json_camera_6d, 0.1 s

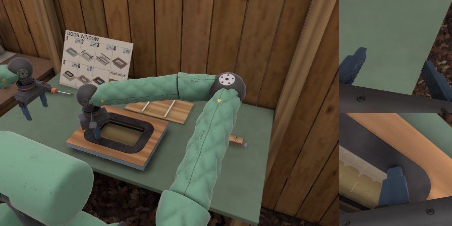R -299 95 1133, 0 77 64, -89 30 -36, 0. L -573 -9 1174, -1 77 64, -36 59 -72, 88. Base. Camera 870, 1 -77 -64
{"right": {"position": [-0.299, 0.095, 1.133], "rotation": [0.465, 0.571, -0.676, -0.886, 0.296, -0.358], "gripper": 0.000}, "left": {"position": [-0.573, -0.009, 1.174], "rotation": [0.934, 0.233, -0.272, -0.358, 0.594, -0.720], "gripper": 0.088}, "base": [0.000, 0.000, 0.000]}

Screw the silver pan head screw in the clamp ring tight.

{"right": {"position": [-0.300, 0.102, 1.139], "rotation": [0.038, 0.642, -0.766, -0.999, 0.023, -0.031], "gripper": 0.000}, "left": {"position": [-0.574, -0.009, 1.174], "rotation": [0.934, 0.233, -0.272, -0.358, 0.593, -0.721], "gripper": 0.088}, "base": [0.000, 0.000, 0.000]}
